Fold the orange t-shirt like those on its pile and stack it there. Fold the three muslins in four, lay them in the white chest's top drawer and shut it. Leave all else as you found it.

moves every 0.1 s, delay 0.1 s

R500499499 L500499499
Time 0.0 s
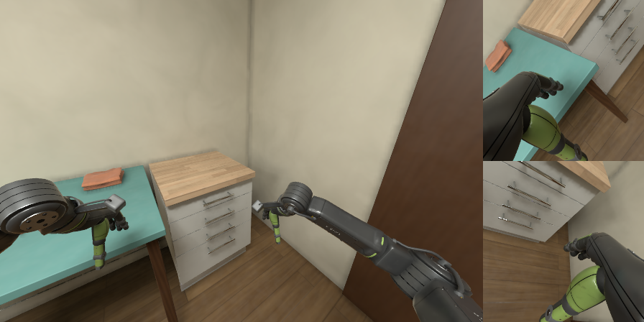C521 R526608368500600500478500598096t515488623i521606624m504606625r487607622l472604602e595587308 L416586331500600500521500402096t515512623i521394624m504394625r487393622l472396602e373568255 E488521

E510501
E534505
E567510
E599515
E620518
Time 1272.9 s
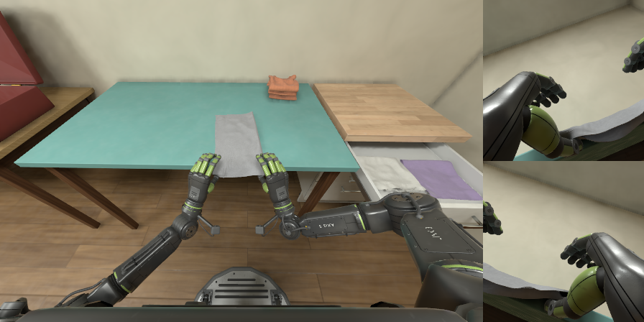C548 R515608345458504591498400503067t515506624i521588626m504588626r487589621l472590609e599591292 L478608345543503590499600497067t515494624i521412626m504412625r487412622l473410609e408623244 E500548

hold
hold
R500498499 L500498498
L500498497
R500498499 L500498497
R500498499 L500498497
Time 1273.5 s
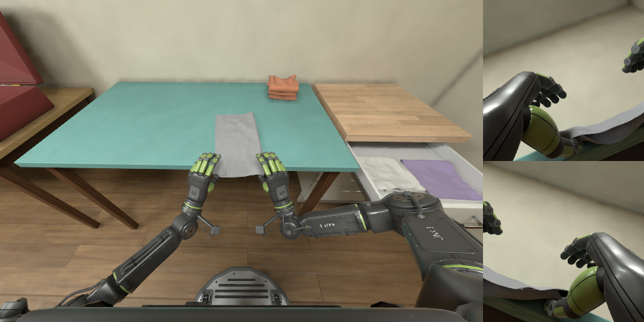C548 R515607345458504591499400503067t515506624i521588626m504588626r487589621l472590609e599590292 L478607344543503590499600497067t515494624i521412626m504412625r487412622l473410609e408623244 E500548

R500498499 L500497497499499501500
R500498498 L500497497
L500499498500500500500
hold
L500499500
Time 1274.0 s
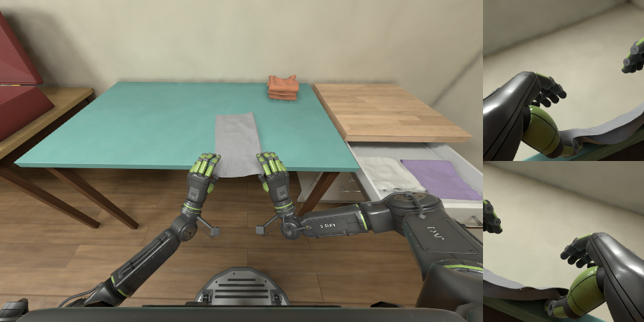C548 R515607344458503591499400503067t515506624i521588626m504588626r487589621l472590609e599590292 L478607343542504591498600496067t515494624i521412626m504412625r487412622l473410609e408624242 E500548

hold
Rt500506500i500497499m500495499r500495500l500496500 Lt500494500i500504500m500505500r500505500l500505500
R500500500 L500500499
Ri500496500m500495500r500495500l500496500 L500501499t500494500m500505500r500505500l500505500
R500501500t500504500i500494500m500495500r500495500l500496500 Lt500495500i500504500m500505500r500505500l500505500
R500501499t500504500m500495500r500495500l500495500 L500501500t500496500i500504500m500505500r500505500l500505500
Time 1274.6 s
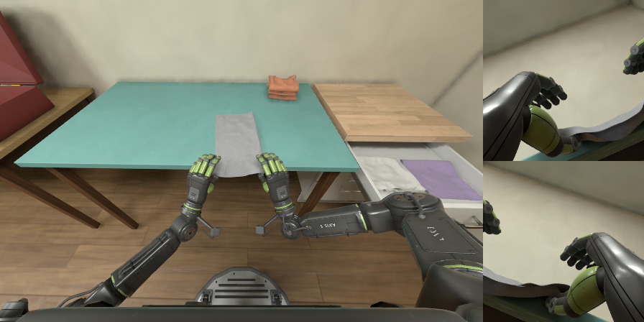C548 R515607344458503591499400503058t515511624i521585625m504583625r487584621l472586609e599590292 L478607343542504591498600497058t515489624i521415626m504416625r487417622l473415609e408624242 E500548

R500501499t500504500i500495500m500495500r500495500l500495500 L500501500t500496500i500504500m500505500r500505500l500505500
Rt500504500i500495500m500495500r500495500l500496500 L501501500t500496500i500504500m500505500r500505500l500505500
R500501500t500504500i500495500m500495500r500495500l500495500 L501501499t500496500i500505500m500505500r500505500l500505500
R500501500t500504500i500495500m500495500r500495500l500495500 L500501499t500496500i500505500m500505500r500505500l500505500
R500501499t500504500i500496500m500495500r500495500l500495500 L500501499t500496500i500506500m500505500r500505500l500505500
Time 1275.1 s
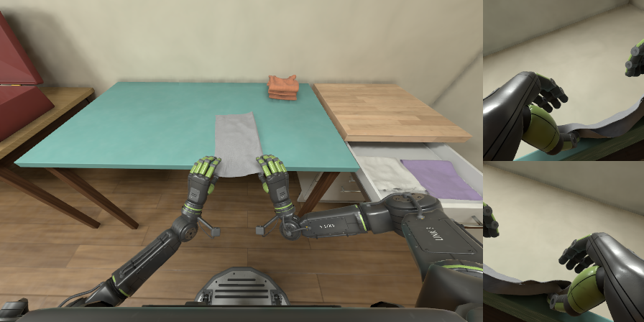C548 R515608344458503591499400503045t515516624i521577625m504576625r487577621l472578609e599591292 L478608343542504591498600497045t515483624i521422626m504424625r487424622l473423609e408624242 E500548

R500501499t500504500i500496500m500495500r500495500l500495500 L500501500t500496500i500506500m500505500r500505500l500505500
R500501500t500504500i500496500m500495500r500495500l500495500 L500501500t500496500i500506500m500505500r500505500l500505500
R500501500t500504500i500496500m500495500r500495500l500495500 L500501500t500496500i500506500m500505500r500505500l500505500
R500501499t500504500i500496500m500495500r500495500l500495500 Lt500496500i500506500m500505500r500505500l500505500
R500501499t500504500i500496500m500495500r500495500l500495500 L500501499t500496500i500506500m500505500r500506500l500505500
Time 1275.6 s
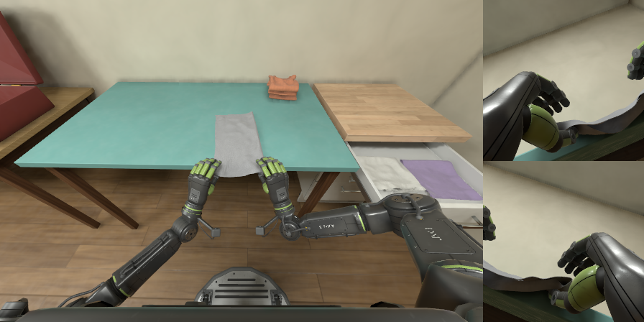C548 R515609344458503591499400503032t515522624i521570625m504568625r487569621l472570609e599591292 L478609343542504591498600497031t515478624i521430626m504431625r487432622l472431609e408624242 E500548

R500501500t500504500i500496500m500495500r500495500l500495500 Lt499496500i500506500m500505500r500506500l500505500
R500501500t500504500i500496500m500495500r500495500l500495500 L500501500t499495500i500506500m500505500r500506500l500505500
R500501499t500504500i500496500m500495500r500495500l500494500 L500501500t500495500i500506500m500505500r500506500l500505500
R500501499t500505500i500496500m500495500r500495500l501494500 L500501500t500495500i500507500m500505500r500506500l500505500
R500501500t500505500i500496500m500495500r500495500l501494500 L500501500t500495500i500507500m500505500r500506500l500505500
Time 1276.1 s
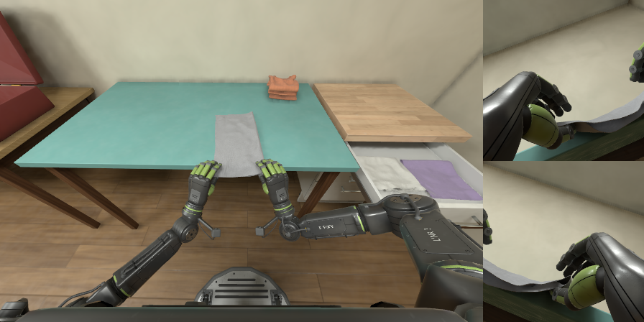C548 R515610344458503591499400503020t515528624i521564625m504560625r487561621l472563609e598592291 L479610343542504591498600497017t515471624i521440626m504439625r487440622l472439609e409624242 E500548

R500501500t500505500i500496500m500495500r500495500l500494500 L500501500t500495500i500507499m500505500r500506500l500505500
Rt500505500i500496500m500495500r500495500l500495500 L500501499500501500500t500495500i500507499m500505500r500506500l500505500
R500501500t500505500i500495500m500495500r500495500l500495500 Lt500495500i500506499m500505500r500506500l500505500
R500501500t500505500i500495500m500495500r500495500l500494500 L499501500t500495500i500505499m500505500r500505500l501505500
R500501499t500505500i500495500m500495500r500495500 L500501500t500494500m500505500l501505500
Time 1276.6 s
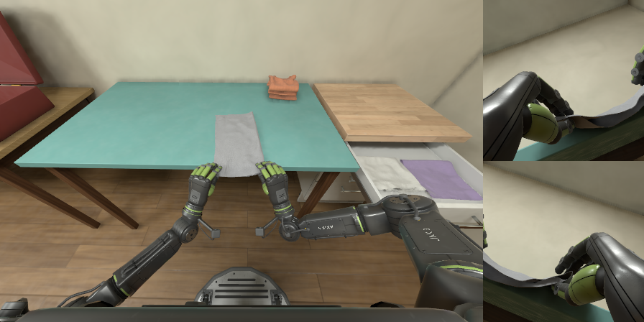C548 R515611344458503591499400503006t515535624i521558625m504553625r487554622l472554609e598592291 L479611343543504590498600497001t515465625i521449625m504447625r487450622l472446609e408624243 E500548

Rt499505500i500495500m500495500r500495500 Lt500493500i500504499m500506500
Rt499506500i500495500 Lt500495498i500502499m500502499
Rt499507499i500494499 Lt501487496i500507498m501504498
Rt500505499i500493498 Lt501480493i499511496m501506497
Rt500510497i500495498m501495497 Lt502477492i498513495m501507497
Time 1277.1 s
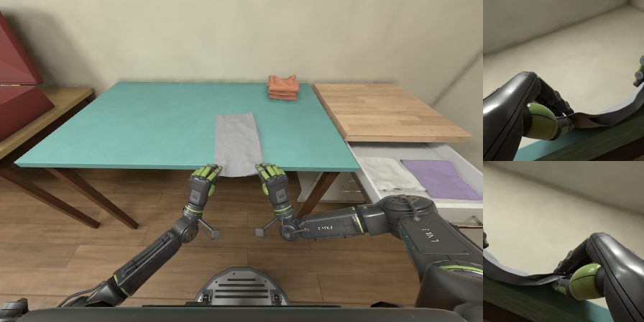C548 R515611344458503591499400503000t515537626i521553626m503550627r487547622l472549609e598593291 L479611343543504590498600497000t515464625i521449626m504450626r487453622l473451609e408624243 E500548

Rt501516494i499492497m501493496 Li498513495
Rt501523492i499490496m501491496
Rt501523491m501491495
Ri499489496
hold
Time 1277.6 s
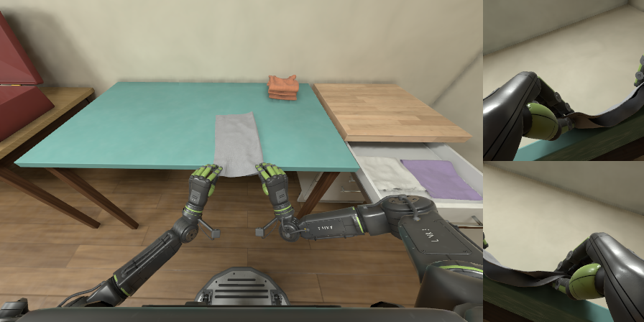C548 R515611344458503591499400503000t516538625i520552626m503551627r487547622l472549609e598593291 L479611343543504590498600497000t515464626i522450626m504451626r487453622l473451609e408624243 E500548

hold
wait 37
R500494500 L499494499e497499502
R500488500 L499488499501500499500e497498501
R501482500 L499483500e499499500
R500479499t501521492 L500480500500499500500e499500498
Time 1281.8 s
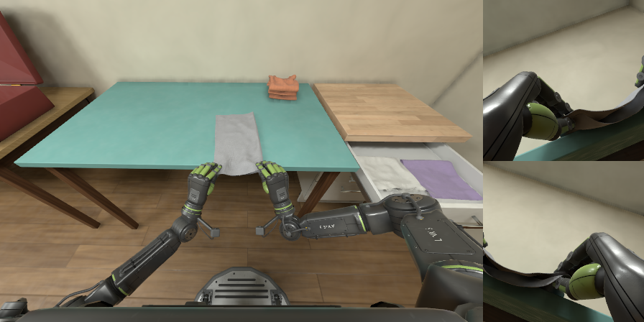C548 R515608344458504591498400503000t516539625i520553626m503550627r487547622l472549609e599591291 L478608343543503590499600497000t515464626i522450626m504451626r487453622l473451609e408623243 E500548

R500478500499500500500 L500478500499499500500e499500497
R500477501498500499500 L499477501498500501500e501500497
R500477503496500498500 L499477504495500502500
R500477506493500496500e511479502 L500477506492500503500
R499476508490500495500 L500476508490500504500
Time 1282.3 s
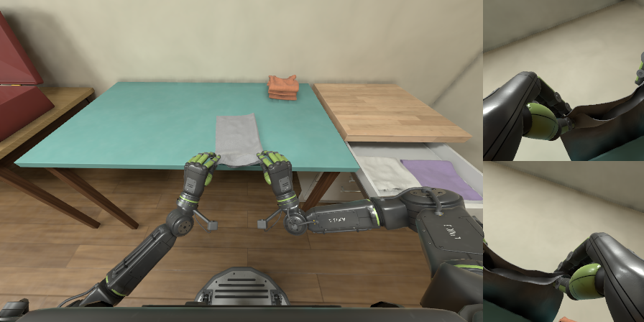C548 R515596345458509590496400509000t516539625i520553626m503550627r487547622l472549609e604585292 L478596345542509590497600491000t515464626i522450626m504451626r487453622l473451609e408624241 E500548

R499477508489500495500 L500476508489500505500
R500478508489500495500 L500477507490500506500
R500478508489500495500 L500479507490500506500e582513501
R500478508490500495500 L499480507489500505500e562504516
R499477508490500495500 L498479508489500504500e539499526
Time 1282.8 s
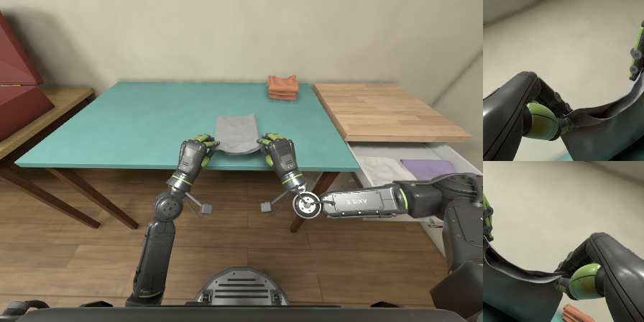C548 R515585350460532586487405529000t516539625i520553626m503550627r487547622l472549609e609572292 L478584349540530586487595472000t515464626i522450626m504451626r487453622l473451609e439632237 E500548

R498477507491500496500 L498479507491500504500e520497531
R498476506493500497500 L498477507492500504500t502476491e508495534
R498477506493500497500 L499477506493500503500e500494536
R499477507493500496500 L499477506493500503500e494492538
R499477507493500496500 L499477506493500503500e489489540
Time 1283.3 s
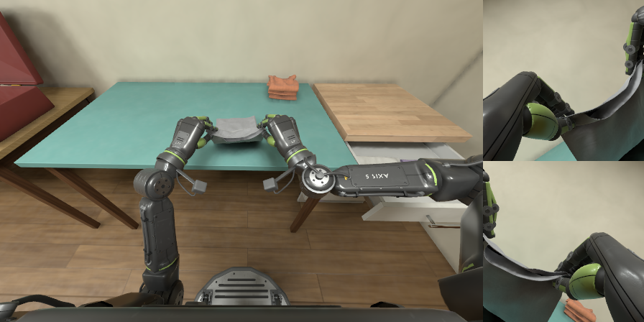C548 R514573354463547580480412543000t516539625i520553626m503550627r487547622l472549609e611559292 L477573353538547580480588457000t515464626i522450625m504451626r487453622l473451609e450630254 E500548

R499476506494500497500 L499476506494500503500e486486540
R498477506494500497500 L499477505494500503500e483484539
R498477505494500497500 L499476504494500503500e481481539
R499476504494500497500 L499476503494500503500e480478538
R499476503494500498500 L499476502495500502500e480476536
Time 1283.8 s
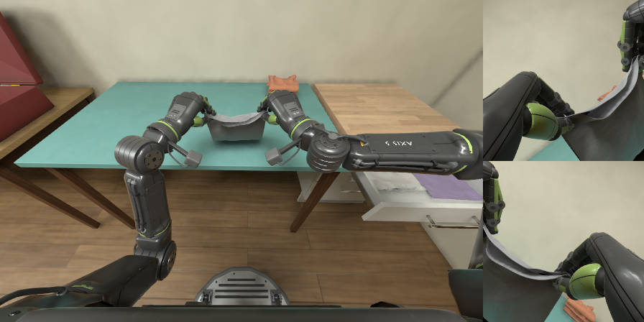C548 R514563357466558574475418552000t516539625i520553626m503550627r487547622l472549609e611546292 L477563355535557574476582448000t515464626i522450625m504451626r487453622l473451609e442623276 E500548

R499476501495500498500 L499476501495500502500e480474533
R499476500495500497500 L499476501495500502500e480471531
R499476499495500497500 L500476500495500502500e480469529
R500477499496500498500 L499476499496500502500e482468526
R500476500496500498500 L499476499496500502500e490470523
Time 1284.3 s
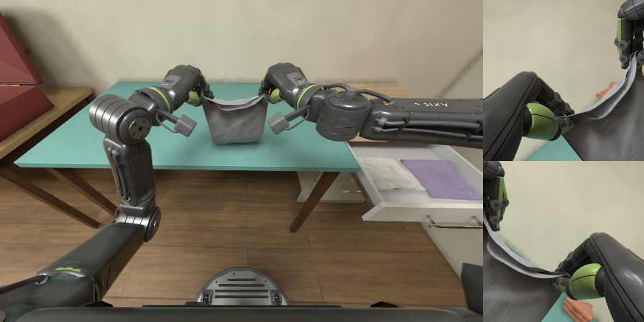C548 R514549358469567567471426561000t516539625i520553626m503550627r487547622l472549609e610533290 L477549356532567567472574439000t515464626i522450626m504451626r487453622l473451609e431607294 E500548

R499476500496500498500 L500476499496500502500
R499476499496500498500 L500476499496500502500
R500476499496500498500 L500476499496500502500e496470518
R500476499497500498500 L500476498497500502500e488468515
R499477498497500498500 L499476498497500502500e493469514
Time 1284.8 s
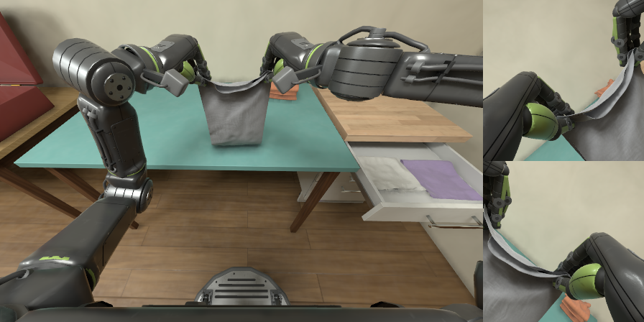C548 R514537358471573561469432567000t516539625i520553626m503550627r487547622l472549609e608522287 L477537356529573562469568434000t515464626i522450626m504451626r487453622l473451609e428591305 E500548

R499477498496500498500e494481493 L499477498496500501500e500472513
R500477498496500498500e494482493 L500477498497500501500
R500478496497500499500e495485493 L500478496497500501500
R499478493498500499500 L500479493497500501500
R500478491497501499500 L500478490497501501500e500474507
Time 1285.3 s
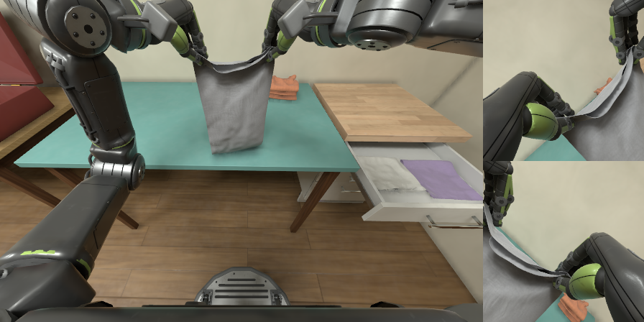C548 R514525356473578556467438571000t516539625i520553626m503550627r487547622l472549609e606513283 L477525354527578557468563429000t515463626i522450626m504451626r487453622l473451609e428575312 E500548

R500479489497501499500 L501478489498500501500e492470504
R500483490498500498500 L500482490498500501500e490475502
R500487493 L499487492e491481500
R499493496 L500494496499500501500
L500497499
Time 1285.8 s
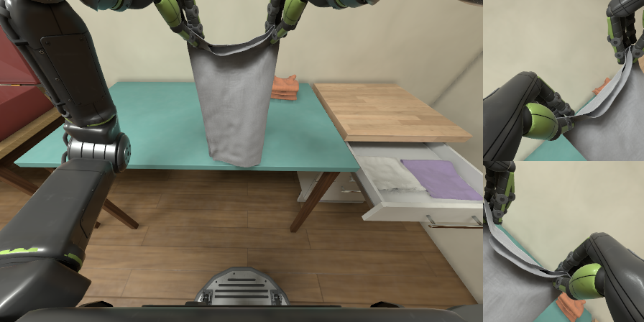C548 R515517352476581554466441573000t516540625i520553626m503550627r487547622l472549609e604508279 L477517350525580554466559427000t515463626i522450626m504451626r487453622l473451609e425562314 E500548

R500499499499500500500 L500499499
hold
hold
R500499499
hold
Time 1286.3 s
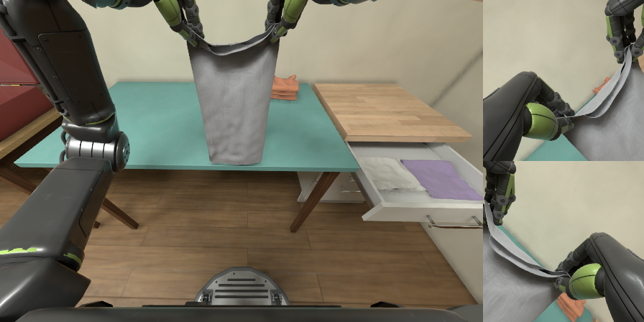C548 R514517352476581553466442574000t516540625i520553626m503550627r487547622l472549609e604507279 L477517350525581553466559427000t515463625i522450626m504451626r487453622l473451609e424561314 E500548

hold
hold
hold
hold
hold
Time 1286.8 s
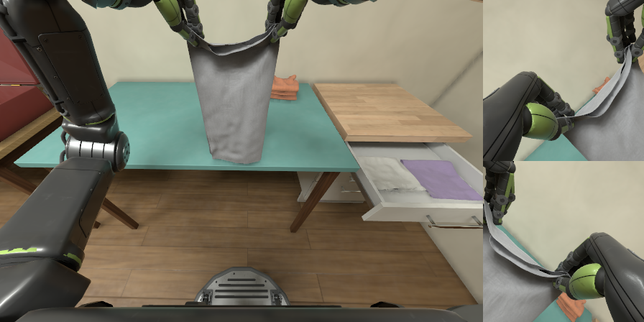C548 R515517352476581553466442574000t516540625i520553626m503550627r487547622l472549609e604507279 L477517350525581553466559427000t515463625i522450626m504451626r487453622l473451609e424561314 E500548

hold
hold
hold
hold
hold
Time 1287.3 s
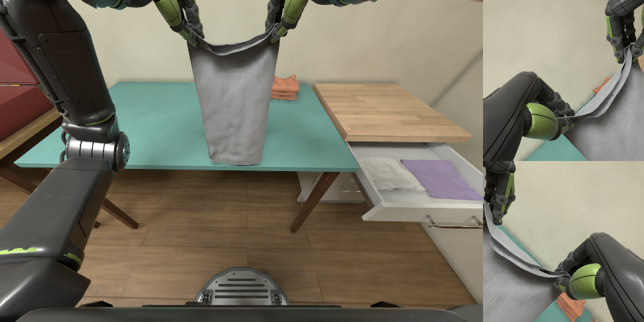C548 R515517352476581553466442574000t516540625i520553626m503550627r487547622l472549609e604507279 L477517350525581553466559427000t515463625i522450626m504451626r487453622l473451609e424561314 E500548

hold
hold
hold
hold
hold
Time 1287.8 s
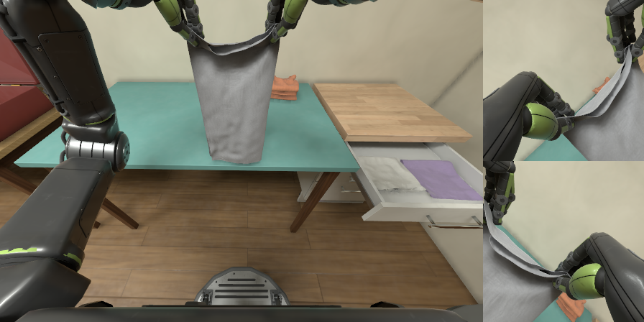C548 R515517352476581553466442574000t516540625i520553626m503550627r487547622l472549609e604507279 L477517350525581553466559427000t515463625i522450626m504451626r487453622l473451609e424561314 E500548

hold
hold
hold
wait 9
R499498499 L500498499
R499493499e500494500 L500493499e500495500
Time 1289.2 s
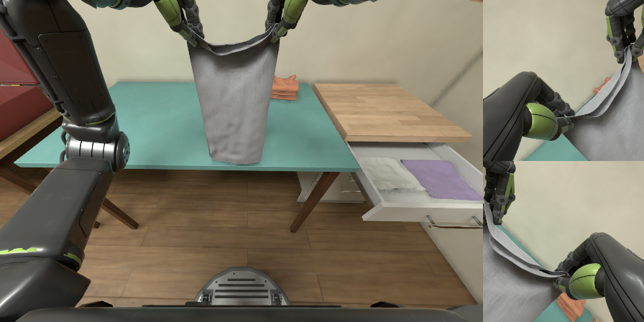C548 R515517352476581553466442574000t516540625i520553626m503550627r487547622l472549609e604507279 L477517350525581553466559427000t515463625i522450626m504451626r487453622l473451609e424561314 E500548

R500486498e501487499 L499486499e500487500
R500481498e501482500 L499481498e499483500
R500483499e501484500 L500483498e499485500
R500490499e500490500 L500490499
hold
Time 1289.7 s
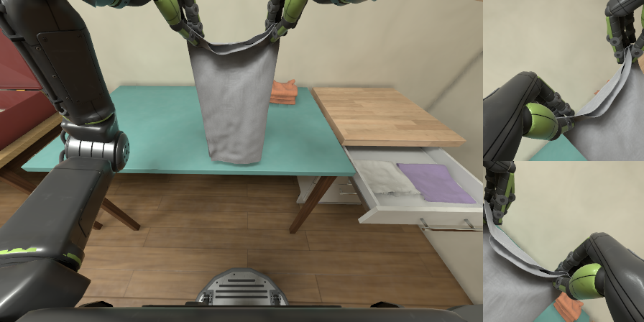C548 R515517352476581553466442574000t516540625i520553626m503550627r487547622l472549609e604508279 L477517350525581553466559427000t515463625i522450626m504451626r487453622l473451609e425561314 E500548

hold
hold
hold
R499498499
B500499500
B500496500
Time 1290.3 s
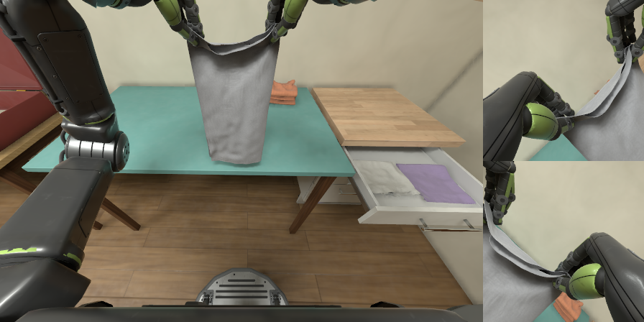C548 R514517352476581553466442574000t516540625i520553626m503550627r487547622l472549609e604507279 L477517350525581553466559427000t515463625i522450626m504451626r487453622l473451609e424560314 E500548

B500490500
B500483500
B499477499
B499472499
B499466499
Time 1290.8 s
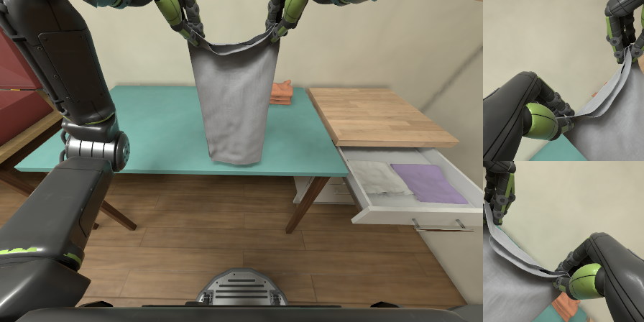C548 R515517352476581553466442574000t516540625i520553626m503550627r487547622l472549609e603507279 L478517350525581553466559427000t515463625i522450626m504451626r487453622l473451609e424560314 E500548

B499461500
B499456500
B499452499
B499448499
B499445499
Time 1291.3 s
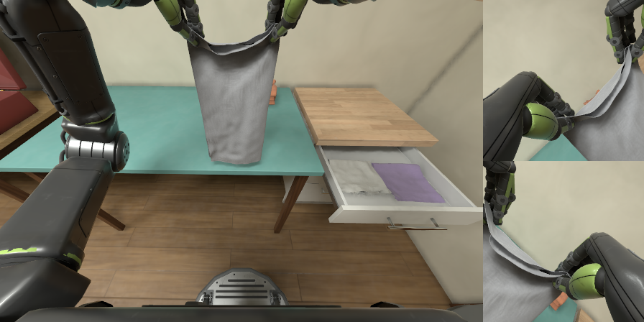C548 R515517352476581553466442574000t516540625i520553626m503550627r487547622l472549609e602507279 L477517350525581553466559427000t515463625i522450626m504451626r487453622l473451609e422560314 E500548

B499441499
B499438498
B498436498
B498435499
B499434499
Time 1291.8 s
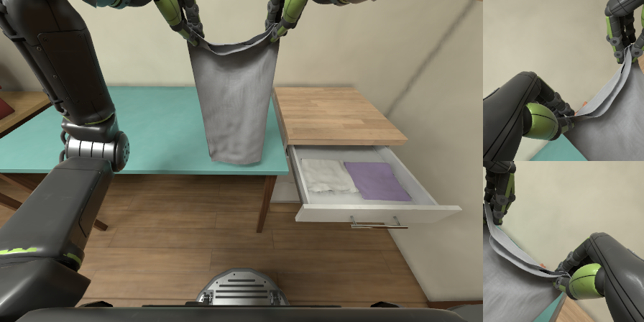C548 R514517352476581553466442574000t516540625i520553626m503550627r487547622l472549609e600507279 L477517350525581553466559427000t515463625i522450626m504451626r487453622l473451609e421560314 E500548

B499434499
B498432499
B498434499
B499435498
B499437498
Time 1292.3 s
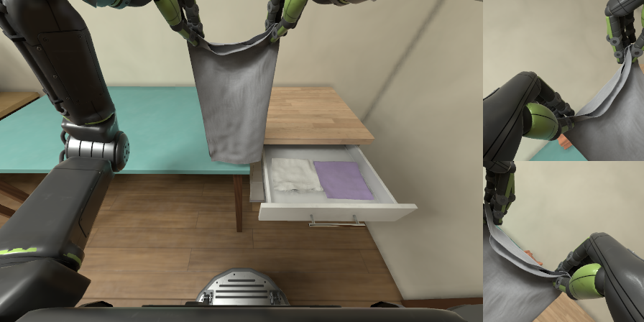C548 R514517352476581553466442574000t516540625i520553626m503550627r487547622l472549609e600507279 L477517350525581553466559427000t515463625i522450626m504451626r487453622l473451609e421560314 E500548

R498499499 B499438499
B499441499
B498445499
B498449499
B499453499
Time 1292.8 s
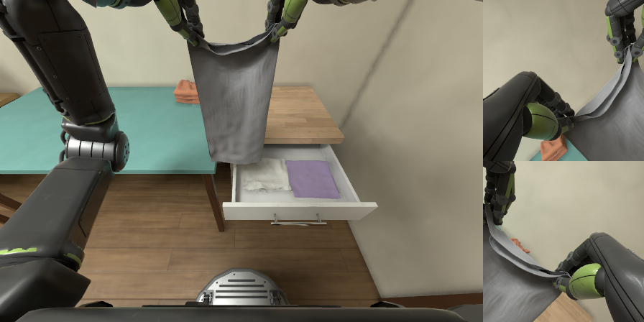C548 R514517352475581553466442574000t516540625i520553626m503550627r487547622l472549609e600507279 L477517350525581553466559427000t515463625i522450626m504451626r487453622l473451609e421560314 E500548

B500457499
B499463500
B499468500
B499473499
B500478499
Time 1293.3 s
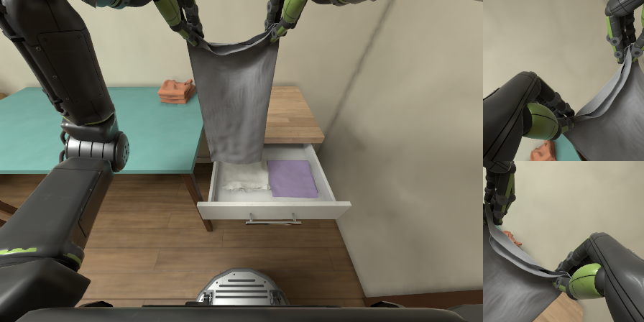C548 R514517352475581553466442574000t516540625i520553626m503550627r487547622l472549609e602507279 L477517350525581553466559427000t515463625i522450626m504451626r487453622l473451609e422560314 E500548

B500485500
B500491500
hold
hold
hold
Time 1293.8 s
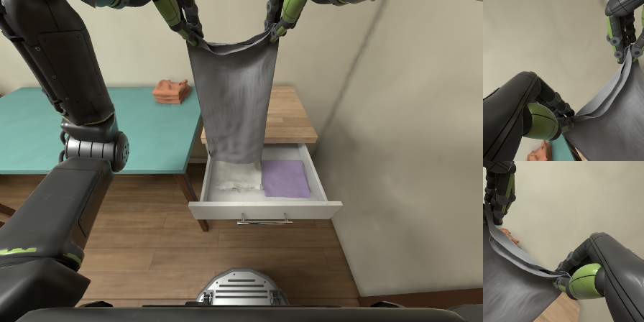C548 R514517352476581553466442574000t516540625i520553626m503550627r487547622l472549609e603507279 L477517350525581553466559427000t515463625i522450626m504451626r487453622l473451609e424560314 E500548

hold
hold
hold
hold
hold
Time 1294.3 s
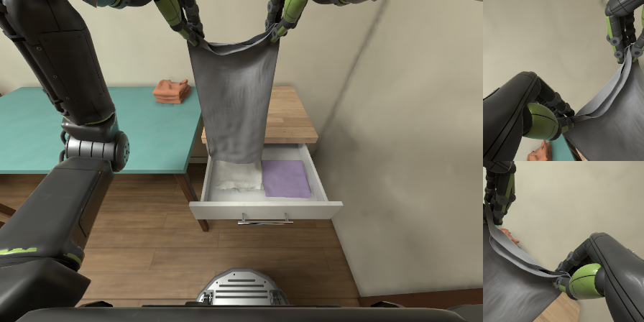C548 R514517352476581553466442574000t516540625i520553626m503550627r487547622l472549609e604507279 L477517350525581553466559427000t515463625i522450626m504451626r487453622l473451609e424560314 E500548

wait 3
R500502498 L500502498
R500506497 L500506497e491502497
R500510496 L500509497e484503495
R500512495 L500512496
R500513495 L500513496499500501500
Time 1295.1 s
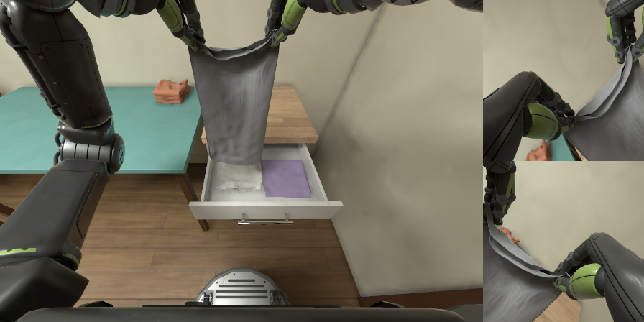C548 R515519351476581553466442574000t516540625i520553626m503550627r487547622l472549609e605508279 L478519349525581553466559427000t515463625i522450626m504451626r487453622l473451609e421561313 E500548

R501513495 L501513497
R501513495499499500500 L501513496
R501513496 L501513496
R500513496 L501513496
R500513496 L500513497499500500500
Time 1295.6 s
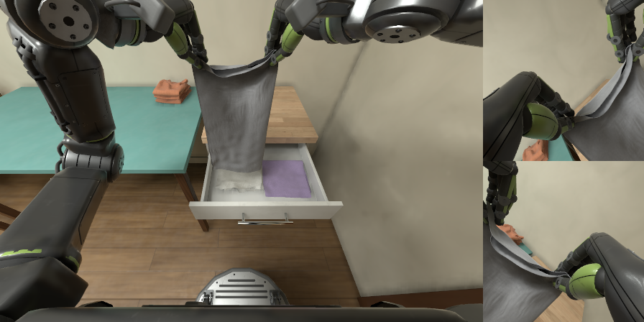C548 R515527349475582552465442574000t516540625i520553626m503550627r487547622l472549609e607512279 L478527348524581553466558426000t515463625i522450626m504451626r487453622l473451609e419567311 E500548

R501513496499500499500 L500513497
R501513495e502502500 L500513497499500501500
R500513496e502502500 L500513497
R500513496 L501513497
R501514496499500500500 L501513497
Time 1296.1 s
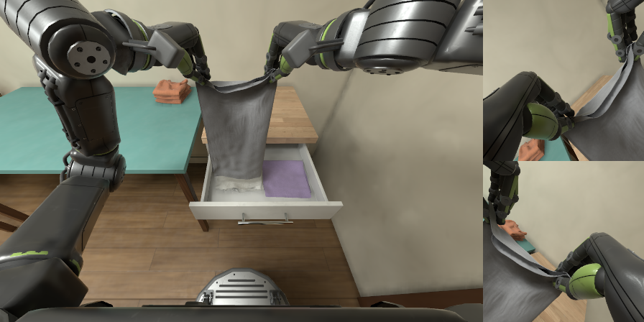C548 R516535348476582552465443574000t516540625i520553626m503550627r487547622l472549609e609514280 L478535347523582552465557425000t515463625i522450626m504451626r487453622l473451609e418574309 E500548

R501513496 L500513498499500500500
R500513496 L500513498
R500513496 L501513497
R500513497 L501514497
R500513497 L500514497
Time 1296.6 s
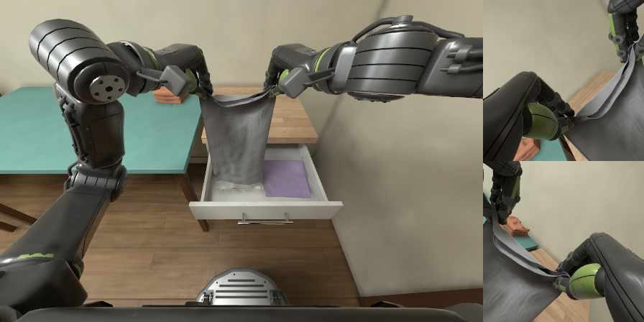C548 R516543346476583551465444575000t516540625i520553626m503550627r487547622l472549609e610518281 L479543346523583551465556425000t515463625i522450626m504451626r487453622l473451609e416580307 E500548

R500513497 L500513497
R500513497 L500512497
R500510498e500502501 L500510498
R500506498 L500507498
R500503498
